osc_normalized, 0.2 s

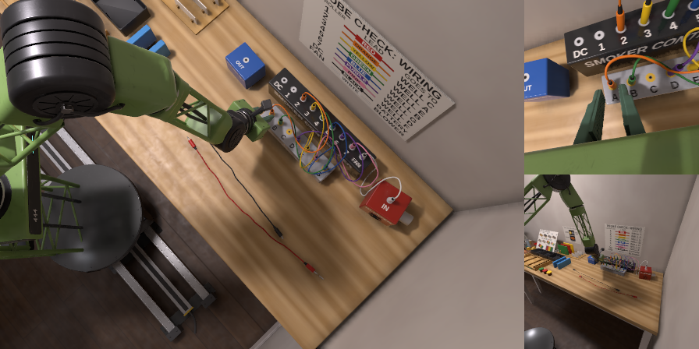R 860 141 87, 50 35 -79, 58 -82 0, 24. Camera 826 -223 1188, -1 17 -99, 99 -14 -3

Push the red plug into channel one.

[-0.093, -0.067, 0.228, 0.000, 0.000, 0.000, 0.54]
